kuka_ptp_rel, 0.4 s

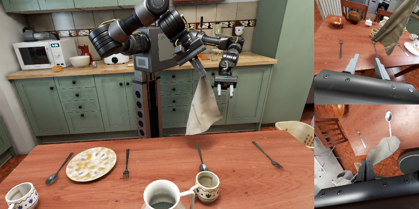R joints 100 58 -70 99 -83 9 8, 583 -350 360, 41 36 -84, -68 -49 -55, 2. L joints 82 15 -102 96 -13 -19 -89, 589 -122 197, 40 -79 -46, -89 -46 2, 45. Torso joints 715. Camera 922 -953 535, -64 65 -41, 73 68 -5

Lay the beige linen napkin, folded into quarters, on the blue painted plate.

R: PTP_REL {A1 12.33, A2 -7.26, A3 -17.75, A4 -5.63, A5 -0.02, A6 1.22, A7 -8.97}
R: GRIP(5.3)
L: PTP_REL {A1 -4.34, A2 0.24, A3 -0.79, A4 -0.16, A5 9.71, A6 1.20, A7 -9.34}
SET_torso({t1 -0.9})
